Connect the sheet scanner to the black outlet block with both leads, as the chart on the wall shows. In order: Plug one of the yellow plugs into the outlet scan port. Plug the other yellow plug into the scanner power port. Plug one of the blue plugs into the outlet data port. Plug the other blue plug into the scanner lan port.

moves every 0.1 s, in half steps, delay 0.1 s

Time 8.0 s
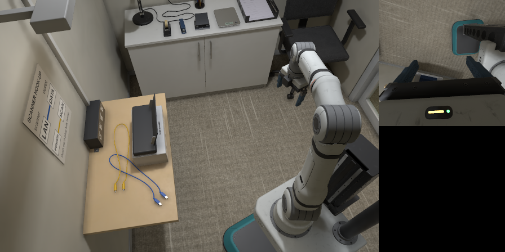C555 R590733448500600499548499412110e587652358

hold
B500500497
B500500488
B500500474
B500500457
R502500500 B500501442
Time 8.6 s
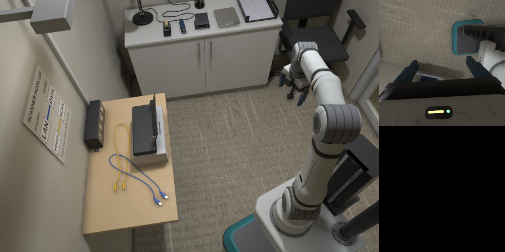C555 R593733449500600499546499411110e587652358

B500501428
R502500500 B501502416
B501503405
B500505399
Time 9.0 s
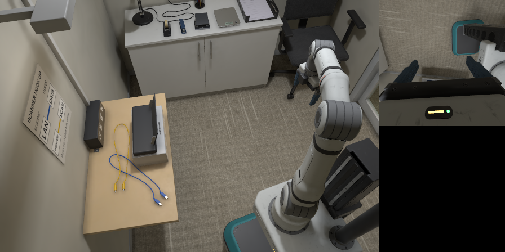C555 R609733449500600499531499405110e588652361

B499507396
B500507390
R498500502500502500500 B500508391
B497514403
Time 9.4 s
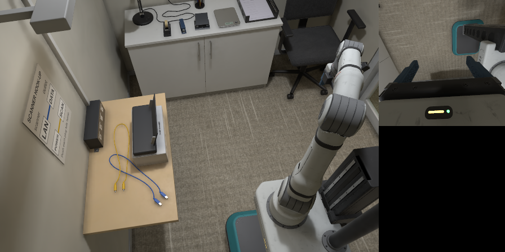C555 R632733446500600499508499400110e591652365

B498513417
R500500498 B502511426
B501515439
B500518453
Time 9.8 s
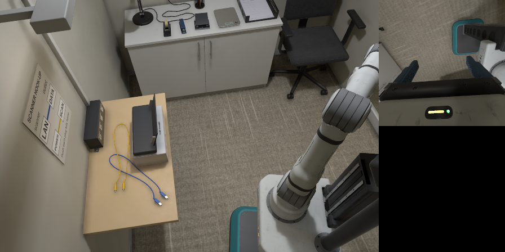C555 R652733439500600499487499401110e596652367

B501517459
B500518469
R496500504500498500500 B503520482
B511520486
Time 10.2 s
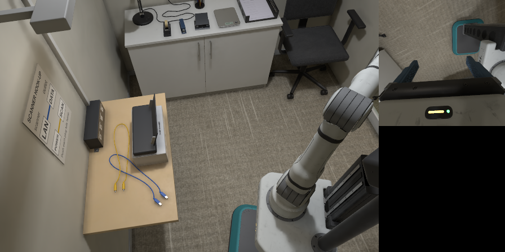C555 R657733436499600499481499402110e597652368

B522519485
B533518482
B541517481
R498500500 B545516481
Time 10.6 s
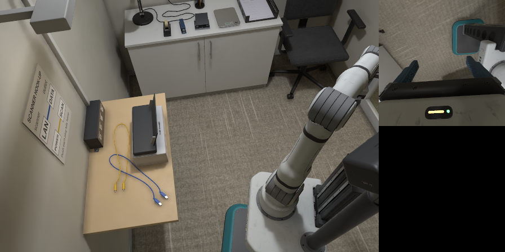C555 R644733438499600500483500401110e586652369

B547515480
B546515480
B541514480
B532514480
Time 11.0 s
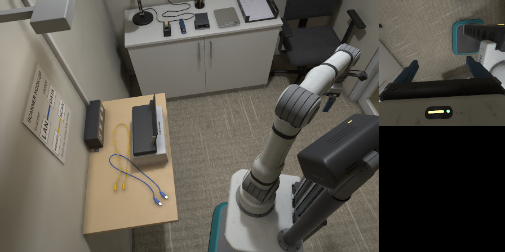C555 R623733442499600500483500401110e566652373

B521513480
B510513480
hold
hold
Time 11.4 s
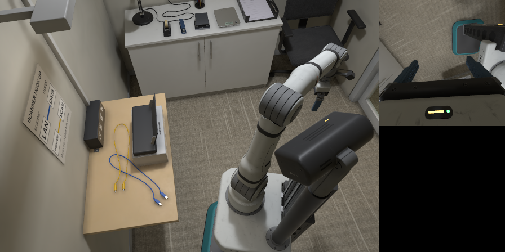C555 R615733443499600500482500402110e555652375

R500500502
hold
hold
hold
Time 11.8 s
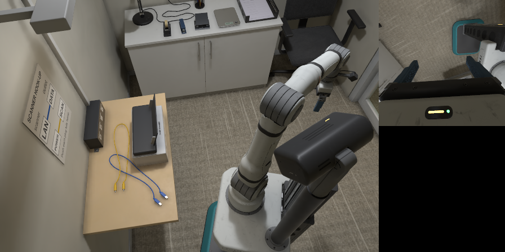C555 R617733442499600500480500402110e555652375

hold
hold
hold
R476500504502506498496 B500500500
R450500507506512496489
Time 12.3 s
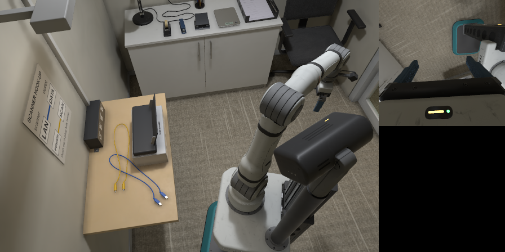C555 R616733442499600500479500402110e554652375

R420498513508516492500
R410500515512520492481
R394502519518522494500
R378502522522522494490
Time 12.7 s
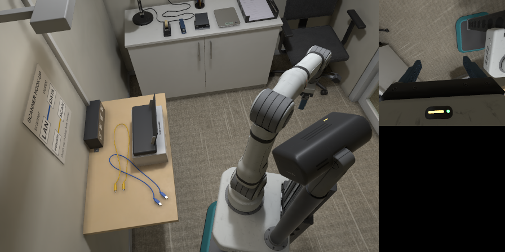C555 R602733444504600506469507405091e546650367

R374502522524522498500
R376502520526522504490
R374500518528522508500
R370500518530520514490
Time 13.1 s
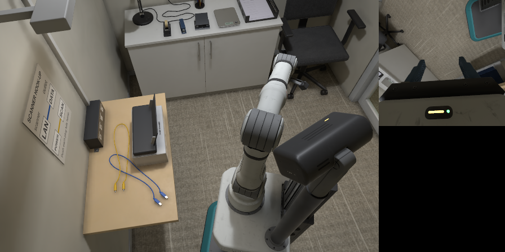C555 R575733449509597522453523415072e539651352

R368500516530520520500
R368498516530520526491
R368498514528520534500
R366500512523522540491
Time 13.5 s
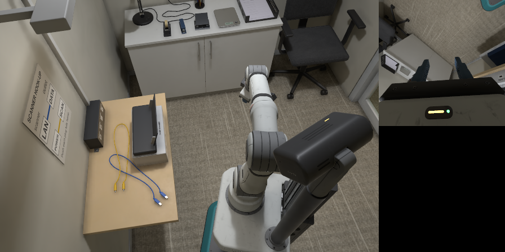C555 R547733452502591542437534430054e541653338

R368500510517522544500
R368500506513520548491
R368500500509518550500
R368500492503518550500
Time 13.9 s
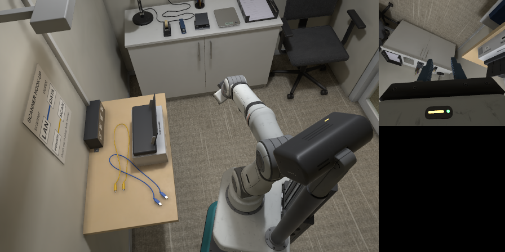C555 R518733454484582555418520446036e548654336

R368498478499514550500
R368498464497508550500
R375498446495504548500
R381498432493500544500
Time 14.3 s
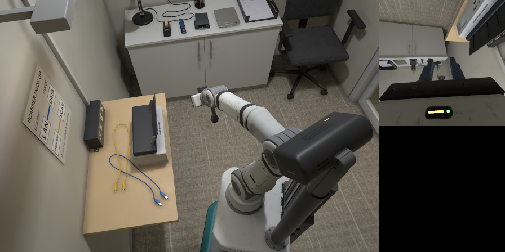C555 R487733448459570559411485457036e555653341

R389498418489498540500
R395502409485494536500
R399508403480492530500
R401516401474492524500
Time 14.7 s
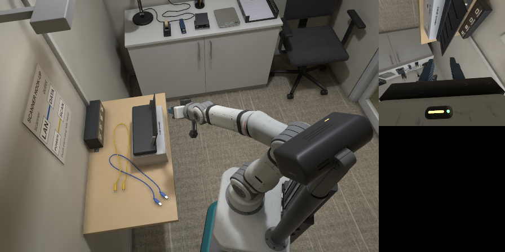C555 R467734433442562553418460458036e560653344

R405526405466492514500
R409536411462492505500
R407548421458494495500
R405560429452496487500
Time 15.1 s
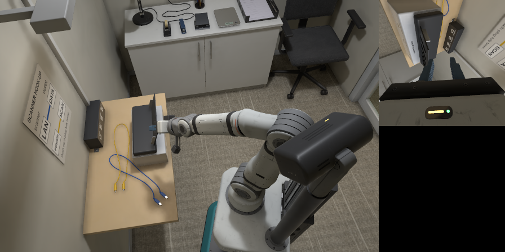C555 R448740414433565536426442467036e555651354

R407568439450496481500
R413570447452494477500
R419572453452494475500
R421574457454494473500
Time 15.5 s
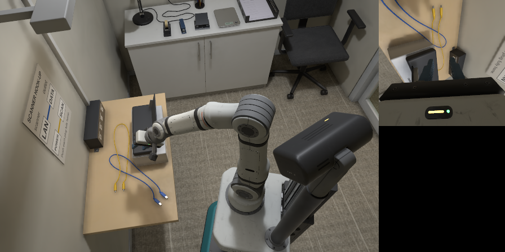C555 R429755400443581509418444485036e532651366

R423576461454494471500
R427576461456492469500
R431576463456490469500
R436574465458488469500
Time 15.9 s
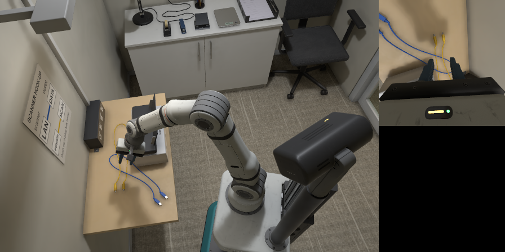C555 R413771391462590478408461498036e503659377

R442572465460486469500
R448570465462482467500
R458562469466482470500
R470554476472482474500
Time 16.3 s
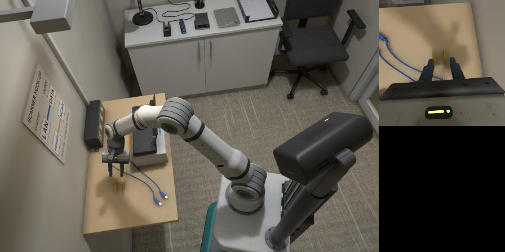C555 R400786383488586450401484496036e477679386

R482540482478484480500
R488528486484488486500
R494516492492492492500
hold
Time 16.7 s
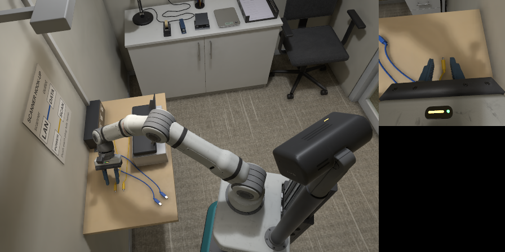C555 R395796379508576436401499486036e462697390

hold
R500498502
R498500502500502500488
R498516500500502502500
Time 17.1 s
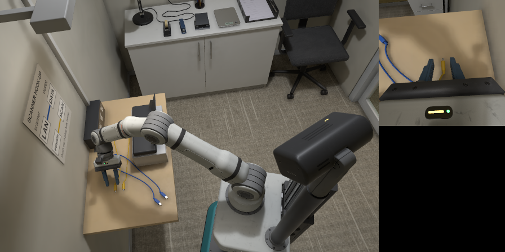C555 R395796378510576435401500484036e461699391

R498536500
R498542500
R498536498
R500524498
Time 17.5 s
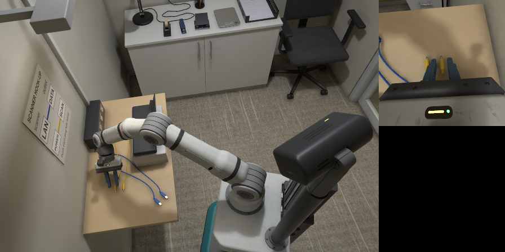C555 R394802378509576435401500485024e460702391

R502516498
R502510500
R500504500
hold
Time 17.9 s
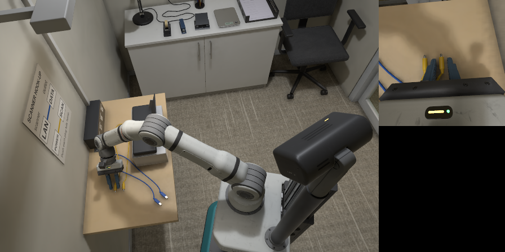C555 R395807378509576435401500485024e458704392

hold
R500500500500500500476
hold
hold
hold
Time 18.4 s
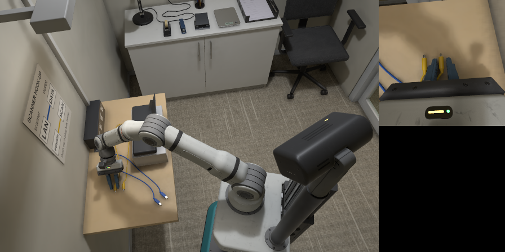C555 R394807378509576435401500485015e458704392

hold
hold
hold
R502494500
R502490500
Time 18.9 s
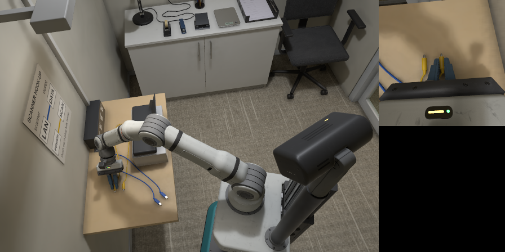C555 R394807378509576435401500485010e458704392

R500478500
R500466502
R500456504
R502454504
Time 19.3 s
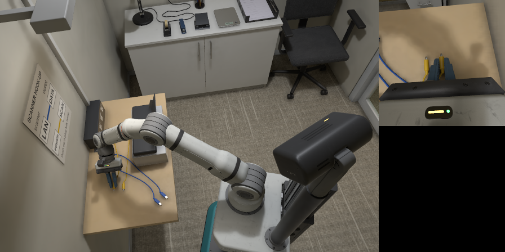C555 R394801378509576435401499485010e460702391

R500468502
R500486500
hold
hold
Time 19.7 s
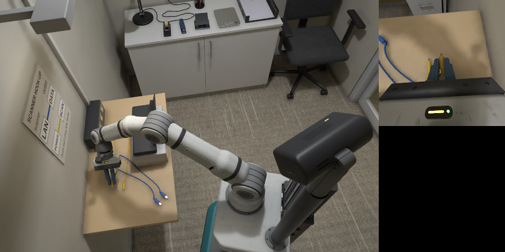C555 R395796379509576435401500485010e462698391

R498486508500510498500
R494470518504520496500
R491462538506528498500
R487462558508534498500
R485464582510542498500
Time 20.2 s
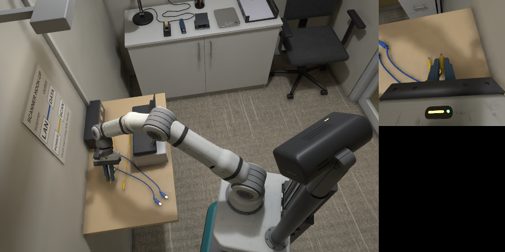C555 R393790383502577437400501498010e465694392

R481466600510546500500
R480472610510546502500
R480478618512546502500
R480482620512548504500
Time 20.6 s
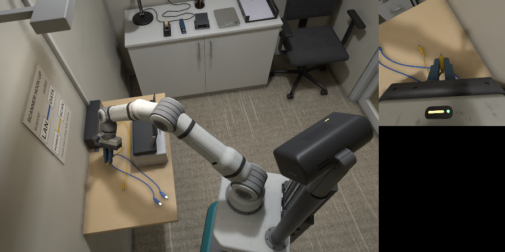C555 R389783403483581445405501531010e471690399

R482482622510548506500
R484486624510546506500
R484490624510546506500
R484496624510546508500
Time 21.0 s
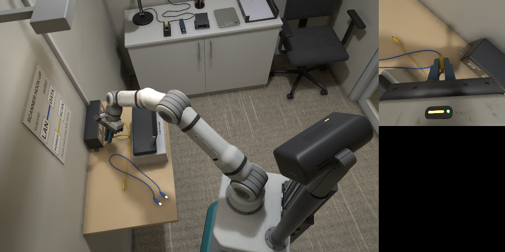C555 R385780430463584460422495562010e476690406

R484500624508544510500
R482508626508544512500
R480516624508546514500
R478530618506544516500
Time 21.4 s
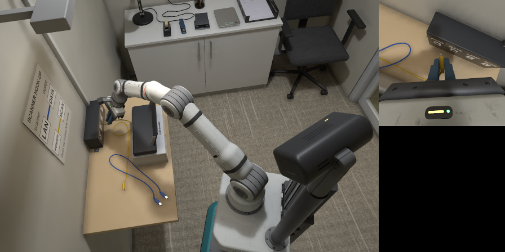C555 R381780457447583480447486584010e478694414

R478540612506542516500
R477550596506534516500
R477552574506526514500
R481548552506518510500
